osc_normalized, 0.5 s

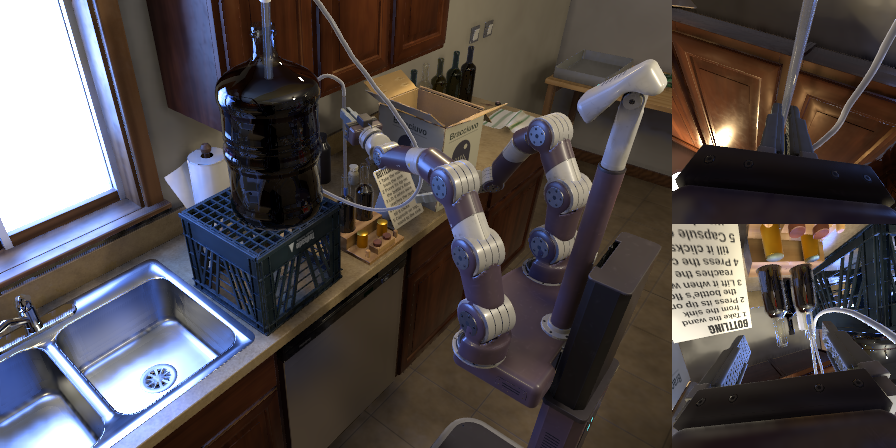R 496 -187 1125, 85 40 -33, -42 91 0, 94. L 676 -26 1389, 93 -32 17, 33 95 0, 9. Base. Camera -273 1071 2012, 55 -61 -57, -74 -67 -1

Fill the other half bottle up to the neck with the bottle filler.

[0.000, 0.000, 0.000, 0.000, 0.000, 0.000, -1.00, -0.041, -0.003, 0.721, -0.006, -0.001, -0.007, 1.00, 0.000, 0.000, 0.000]
